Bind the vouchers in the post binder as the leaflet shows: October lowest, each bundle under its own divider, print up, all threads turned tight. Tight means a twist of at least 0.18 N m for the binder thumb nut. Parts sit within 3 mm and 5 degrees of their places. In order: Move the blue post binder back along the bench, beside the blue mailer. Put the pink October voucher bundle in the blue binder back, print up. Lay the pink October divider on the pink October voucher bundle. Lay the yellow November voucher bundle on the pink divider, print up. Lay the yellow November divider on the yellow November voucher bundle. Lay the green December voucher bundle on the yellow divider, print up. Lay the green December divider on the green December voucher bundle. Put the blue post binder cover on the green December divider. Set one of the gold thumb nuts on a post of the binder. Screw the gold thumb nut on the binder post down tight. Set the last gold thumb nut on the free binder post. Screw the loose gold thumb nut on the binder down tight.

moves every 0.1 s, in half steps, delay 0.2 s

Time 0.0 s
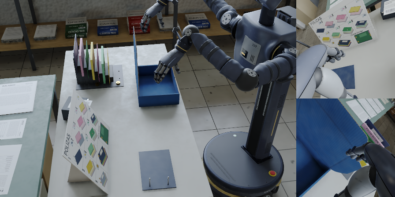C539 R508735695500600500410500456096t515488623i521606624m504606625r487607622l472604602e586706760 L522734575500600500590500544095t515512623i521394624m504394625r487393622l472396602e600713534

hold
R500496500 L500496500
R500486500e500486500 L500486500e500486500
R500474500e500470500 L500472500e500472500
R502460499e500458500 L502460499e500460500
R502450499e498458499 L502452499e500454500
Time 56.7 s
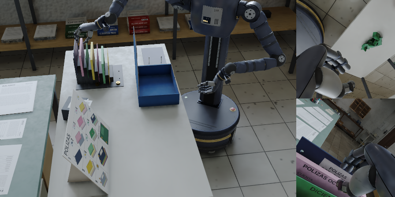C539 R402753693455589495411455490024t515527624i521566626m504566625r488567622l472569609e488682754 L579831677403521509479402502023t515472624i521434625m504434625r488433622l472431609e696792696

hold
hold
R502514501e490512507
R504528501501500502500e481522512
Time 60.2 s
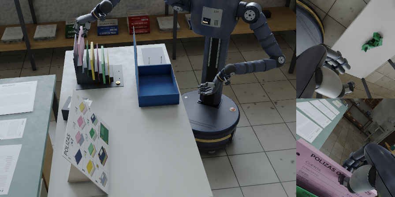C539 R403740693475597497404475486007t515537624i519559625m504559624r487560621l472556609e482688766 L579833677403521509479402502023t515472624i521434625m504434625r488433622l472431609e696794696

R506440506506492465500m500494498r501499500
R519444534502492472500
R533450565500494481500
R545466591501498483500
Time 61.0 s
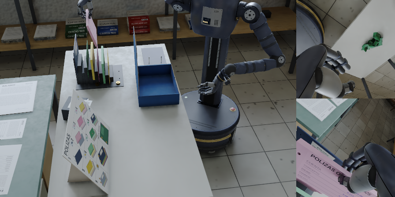C539 R416725715514599501403514480007t516537624i521559625m504559624r488559621l473556609e482688782 L579832677403521509479402502023t515472624i521434625m504434625r488433622l472431609e696794696

R558552572508504466500
R561556569508506464500e498530555
R562560565507506462500e497536551
R564562560507506462500e494548548
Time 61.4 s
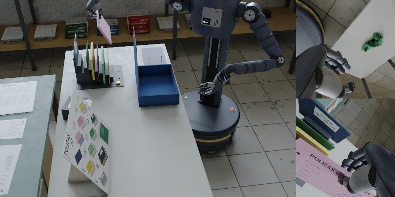C539 R428734728534594505408534484006t516537624i522559625m504559624r488559621l473556609e480693793 L579833677403521509479402502023t515472624i521434625m504434625r488433622l472431609e696794696

R566566557507506462500
R565566555509506460500
R565564549507506460500e499548538
R568564544507504462500t502528487i498484494l499499500e508520533
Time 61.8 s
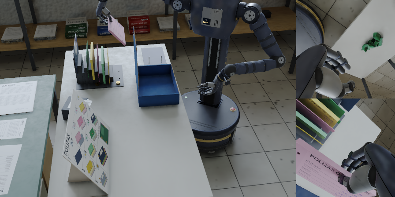C539 R444749743561579508422562490006t516537624i522559625m504559624r488559621l473556609e479708807 L579833677403521509479402502023t515472624i521434625m504434625r488433622l472431609e696794696

R570562543507504462500e514504531
R571562539507504460500e514498525
R569560535505504461500i499483493r500498500l499501500
R568558531505502463500
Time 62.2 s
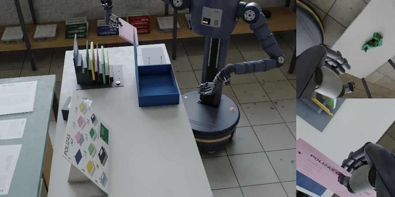C539 R457760751578562509439579495006t516538624i521559625m504559624r488559621l472555609e480711813 L579833677403521509479402502023t515472624i521434625m504434625r488433622l472431609e696794696

R567556528505502463500
R566552524505502461500
R564550518505502461500r500498499l501500500
R563548514505500463500
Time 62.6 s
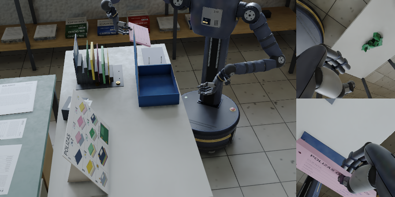C539 R472771757592537509463593499006t516538624i521559625m504559624r488559621l472556609e482710816 L579833677403521509479402502023t515472624i521434625m504434625r488433622l472431609e696794696

R562546510505498463500
R560548505503498463500
R552552501503500468500
R534554494502500480500
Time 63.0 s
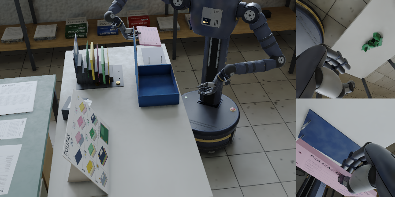C539 R486780760599510510490599502006t516537624i521559625m504559624r488558621l473556609e481714815 L579833677403521509479402502023t515472624i521434625m504434625r488433622l472431609e696794696

R513548488
R503530491
hold
hold
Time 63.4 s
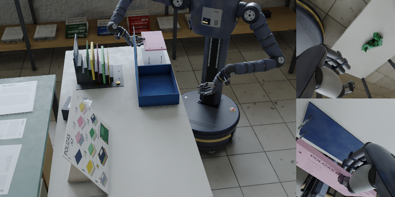C539 R492791758599498511501600504006t516537624i521559625m504559624r488558621l473556609e478723812 L579833677403521509479402502023t515472624i521434625m504434625r488433622l472431609e696794696

Rt501528487i499484494m500496499l500499500
hold
R500498500501500498500
R499504490
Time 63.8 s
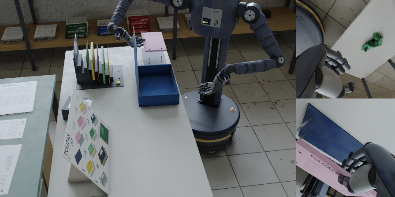C539 R492791758599499511501600504006t515537624i521559625m504559624r488558621l473555609e477724812 L579833677403521509479402502023t515472624i521434625m504434625r488433622l472431609e696794696

R499512471503504495500
R500518460504506493500
R500522466505504494500
R500518479503504497500
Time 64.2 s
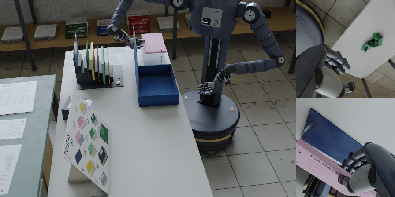C539 R492793754600496509503600505006t515537624i521559625m504559624r488558621l473555609e476727810 L579832677403521509479402502023t515472624i521434625m504434625r488433622l472431609e696794696

R501508491501502498500
hold
hold
hold
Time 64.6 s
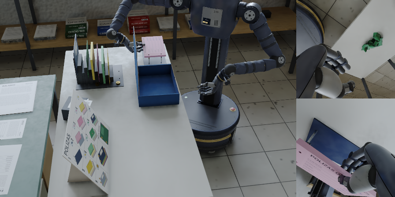C539 R492796750600494507505600507006t515537624i521559625m504559624r488558621l473555609e475735808 L579832677403521509479402502023t515472624i521434625m504434625r488433622l472431609e696794696

R500502500
R501504502
R499508502
R498508501
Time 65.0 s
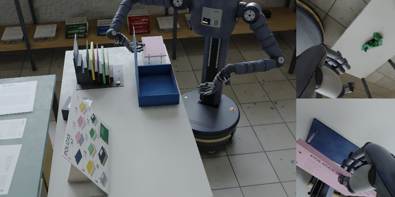C539 R492796750600494507505600507006t515537624i521559625m504559624r488558621l473555609e475735808 L579833677403521509479402502023t515472624i521434625m504434625r488433622l472431609e696794696

R501508502
R503506503
R504506499
R503504495t501527487m500497499r500497499
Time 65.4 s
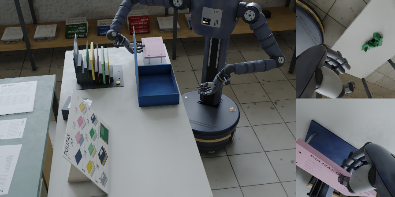C539 R492798751600494507505600507006t515537624i521559625m504559624r488558621l473555609e475736807 L579833677403521509479402502023t515472624i521434625m504434625r488433622l472431609e696794696

R499504498
R498502501
hold
R500500500
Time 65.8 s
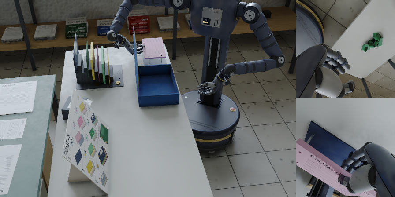C539 R492799750600494507505600507006t515537624i521559625m504559624r488558621l473555609e475737807 L579833677403521509479402502023t515472624i521434625m504434625r488433622l472431609e696794696

hold
hold
R500502500498498513500t500525489i499486495
R500506500496498526500t500522491i499487496m501498500
R502508499495498531500t499520492i500488496m501499500r500498499
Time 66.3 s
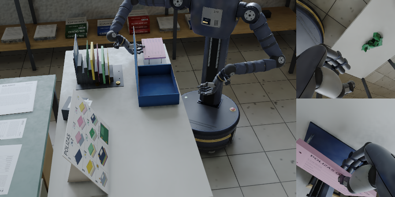C539 R491800750600495507504600507006t515537624i521559625m504559624r488558621l473555609e475736807 L579833677403521509479402502023t515472624i521434625m504434625r488433622l472431609e696794696

R502510501493498531500t499519492i500489496
R500510500494498533500t500518493i500491497m500499500
R500510500495498533500t500517493i499492497
R500508500495498533500t500517494m500499500
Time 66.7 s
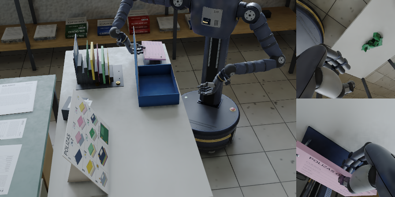C539 R492802750598516509484599502007t514537624i522558625m504559625r487559621l473556609e476729810 L579833677403521509479402502023t515472624i521434625m504434625r488433622l472431609e696794696

R501510502495498533500t501516494i499493498
R503512503496498535500i500494498
R503512503495498533500t501512496i500496498m500499499r501496498l500496499
R499506504498500520500t500504499i500498499m500499499r500497499l500501500
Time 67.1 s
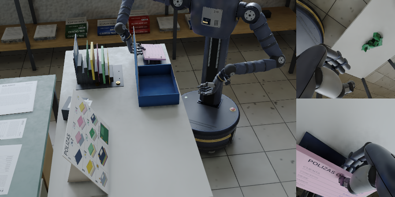C539 R491805750592539509461592497008t513536624i521558625m504560626r487561622l472560610e478721813 L579833677403521509479402502023t515472624i521434625m504434625r488433622l472431609e696794696

R496500507500500508500t500498500i500499499m500500499r500499499l500504501
R493498511501500510500t499496501i500499500m500501500r500501500
R492496515499500517500t499495500i500501499m500503499r500503500l500505500 L500500500
R494494521498500521500t500495500i499502499m500504500r500504500l500506500
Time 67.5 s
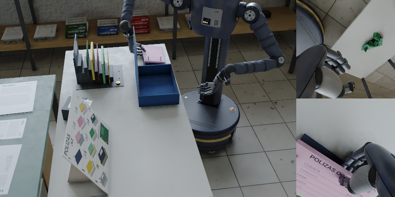C539 R491808751585553508448585495010t514537624i522561626m504562626r487563622l473558610e480715814 L579833677403521509479402502023t515472624i521434625m504434625r488433622l472431609e696794696

R494496523498500521500t501495500i499503499r500504499l501505499
R495502518498500521500l500506499
R496506514500500519500i500501500m500499500r501500500l499503499
R495506512499500511500t501499500r500498500
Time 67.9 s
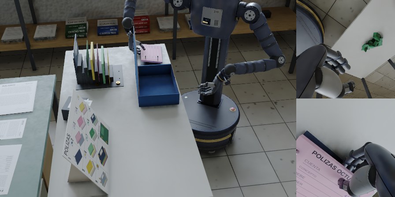C539 R489808755576564508436577494020t513531624i521565625m504566626r487567622l473565610e483708816 L579833677403521509479402502023t515472624i521434625m504434625r488433622l472431609e696794696

R492504509i500500501
R482496510500500494500i500499500
R472490513502500487500i500499500
R480492508501500489500
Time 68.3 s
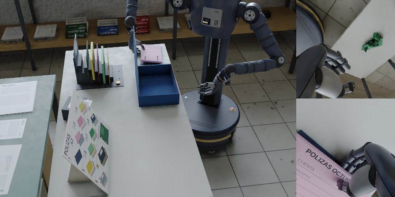C539 R488809758571571507430571493022t515529624i521566626m504565626r487566621l472568609e484704816 L579833677403521509479402502023t515472624i521434625m504434625r488433622l472431609e696794696

hold
hold
hold
hold
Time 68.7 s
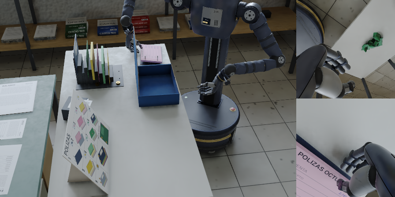C539 R484807759575566507435575493021t515529624i521565626m504565626r487566621l472568609e484705817 L579833677403521509479402502023t515472624i521434625m504434625r488433622l472431609e696794696

R503498497499506504500
R506496494499514511500
R509496495500514513500
R509500495500512508500
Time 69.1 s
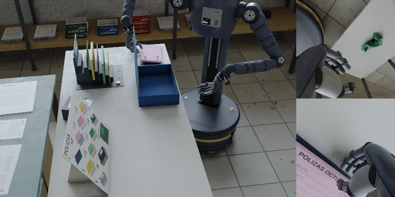C539 R484807759574567506434575494021t515529624i521565626m504565626r487566621l472568609e485704817 L579833677403521509479402502023t515472624i521434625m504434625r488433622l472431609e696794696

R503508495499508504500
R497514497
R486506502
R479492506
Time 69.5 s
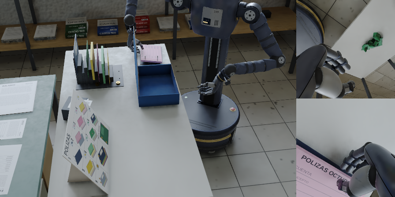C539 R486808757570572499428570500021t515529624i521565626m504565626r487566621l472568609e485702816 L579833677403521509479402502023t515472624i521434625m504434625r488433622l472431609e696794696

R485490505
hold
hold
hold
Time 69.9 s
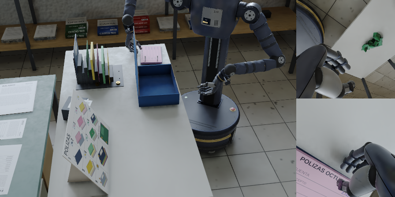C539 R482808758570572499428570500021t515529624i521565626m504565626r487566621l472568609e485702817 L579833677403521509479402502023t515472624i521434625m504434625r488433622l472431609e696794696

R511504509502498499500
R519506515
R519506513501500498500
R515502508
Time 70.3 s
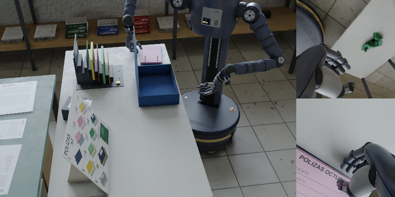C539 R484808759570571500429570500021t515529624i521565626m504565626r487566621l472568609e486702817 L579833677403521509479402502023t515472624i521434625m504434625r488433622l472431609e696794696

R513502502
R511500501
hold
hold
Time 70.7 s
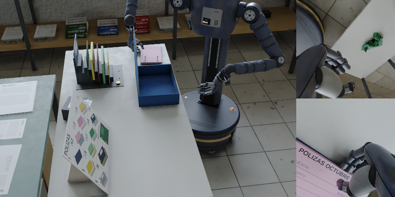C539 R487809761571571500429571501021t515529624i521565626m504565626r487566621l472568609e486701817 L579833677403521509479402502023t515472624i521434625m504434625r488433622l472431609e696794696

R490496503
R481492506
R483492505
hold
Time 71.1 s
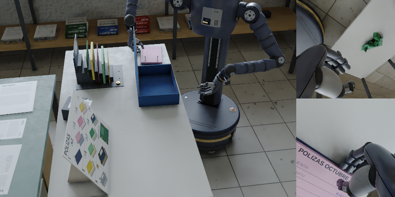C539 R486808761571571500429571501021t515529624i521565626m504565626r487566621l472568609e486700817 L579833677403521509479402502023t515472624i521434625m504434625r488433622l472431609e696794696

hold
hold
R496472499t500504501i500496500m500496500r500496500l500496500
R488444495499500502500
R471430480498500513500t500501500i500499500m500499500r500496500
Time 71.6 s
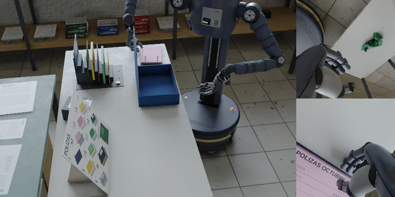C539 R484807762571571500429571501021t515529624i521565626m504565626r487566621l472568609e487700817 L579833677403521509479402502023t515472624i521434625m504434625r488433622l472431609e696794696

R457430463496500522500t501505498i500496499m500498499
R447440449494500529500t500501500i500499500m500499500
R440452441492500536500
R439456439491502538500
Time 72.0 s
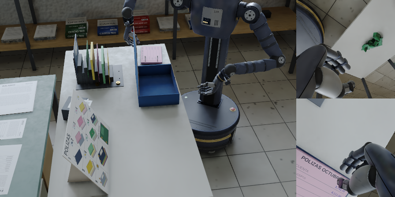C539 R479794758564577499423564500014t515532624i521561625m504562625r487561621l472564609e491694819 L579833677403521509479402502023t515472624i521434625m504434625r488433622l472431609e696794696

R442456440490502536500
R443456442490500536500
R441456443491500538500
R440458441491502538500
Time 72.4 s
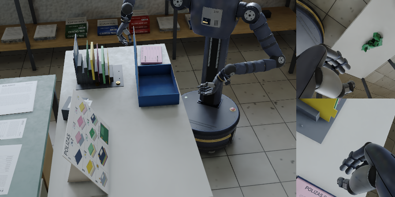C539 R465785745542591493409542497013t515533625i521560626m504561626r487561621l472564609e491692817 L579833677403521509479402502023t515472624i521434625m504434625r488433622l472431609e696794696

R442458440490502536500
R442458440490502536500
R443460438490502536500e474516468
R445462435490502536500e472518463
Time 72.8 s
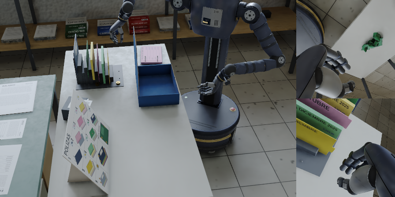C539 R451776732516598487401515495013t515533625i521560626m504561626r487561621l472564609e487694812 L579833677403521509479402502023t515472624i521434625m504434625r488433622l472431609e696794696

R448462434491502538500e472518456
R452464431491502538500e475512447
R455466430491502538500e480498435
R457472429492502536500e485490425
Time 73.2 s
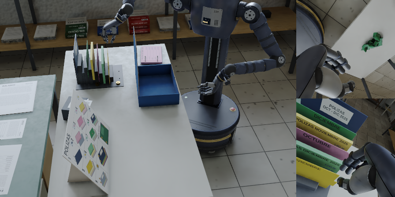C539 R439767717489597480401488497013t515533625i521560626m504561626r487561621l472564609e481698804 L579833677403521509479402502023t515472624i521434625m504434625r488433622l472431609e696793697

R462482432493502531500e489488422
R469510455494500521500e490500440
R475532480497500509500e489512466
R485528498
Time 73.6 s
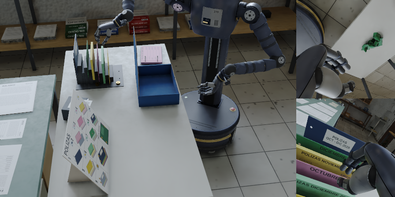C539 R429761702464590475407463500013t515533625i521560626m504561626r487561621l472564609e478696788 L579833677403521509479402502023t515472624i521434625m504434625r488433622l472431609e696794696

R494510502
hold
hold
hold
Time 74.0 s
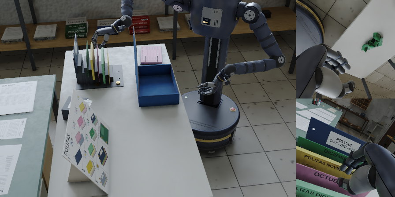C539 R425766700460588474409459500013t515533625i521560626m504561626r487561621l472564609e477698784 L579833677403521509479402502023t515472624i521434625m504434625r488433622l472431609e696794696

hold
R498514501
R500526500
R500528500
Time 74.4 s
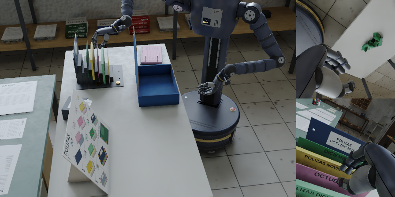C539 R425766700460588474409459500013t515533625i521560626m504561626r487561621l472564609e477698784 L579833677403521509479402502023t515472624i521434625m504434625r488433622l472431609e696794696

R500524500
R500522500
R500518500
R500510500
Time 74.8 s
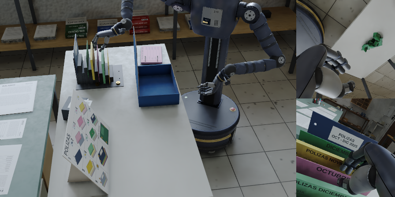C539 R425772700460588474409459500013t515533625i521560626m504561626r487561621l472564609e475701782 L579833677403521509479402502023t515472624i521434625m504434625r488433622l472431609e696794696

R500504500t500499500
hold
Rt500504500i500494500m500494500r500496500l500495500
hold
Rt500504500i500494499m500494499r500495500l501500500
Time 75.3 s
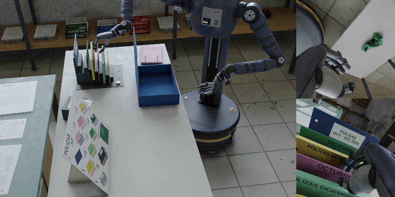C539 R425773700460588474409459500011t515534624i521560626m504560626r487561621l472564609e475701781 L579833677403521509479402502023t515472624i521434625m504434625r488433622l472431609e696794696

Rt500504500i500494499m500494499r500495500l500502500
Rt500504500i500499500m500499500r500495500l500502500
Rt500504500r501501500
Rt501510496i499494497m500496498r501497499l500499500
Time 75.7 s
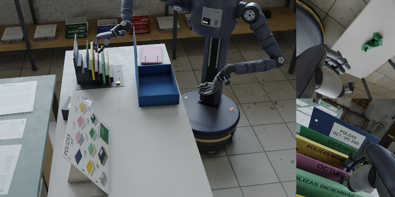C539 R424773700460588474409459500001t515539624i521555626m504555626r487557622l473563609e475701781 L579833677403521509479402502023t515472624i521434625m504434625r488433622l472431609e696794696

Rt502520491i499487495m500492496r501495498
Rt503528485i499482492m501489494r501494497l500498499
R502486499r501494498
R502462499i496483492m501489495
R503434497500498500500m500490495r500496498e513474521
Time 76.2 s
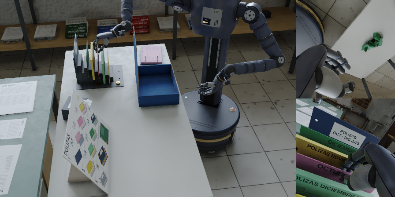C539 R424774700460588474409459500000t516542624i523554625m504554626r488556622l473562609e475701781 L579833677403521509479402502023t515472624i521434625m504434625r488433622l472431609e696794696

R506418500501496498500m499492496r500496498e516468533
R501420502503490489500e517472536
R497428503504484478500e519474540
R497432503506478473500
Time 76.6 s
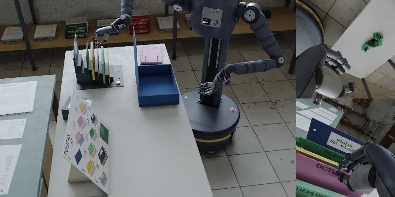C539 R425763699462589474408461499000t517541624i528552625m505553625r488554621l473561608e477697785 L579833677403521509479402502023t515472624i521434625m504434625r488433622l472431609e696794696

R498428501506476471500
R502428508506480471500t502529486i492484492m501492496
R506432519505484469500
R511448543506490467500
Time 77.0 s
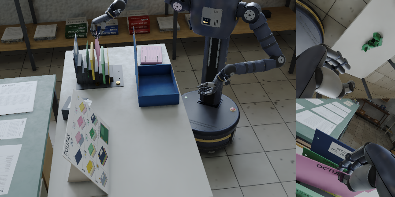C539 R425748700483595473404478484000t517541624i527551625m503552625r488554621l473561608e481692793 L579833677403521509479402502023t515472624i521434625m504434625r488433622l472431609e696794696

R519468568508496464500
R526494586509504462500
R529518594509506462500t505528486i499483492r500499500
R532536591510506464500
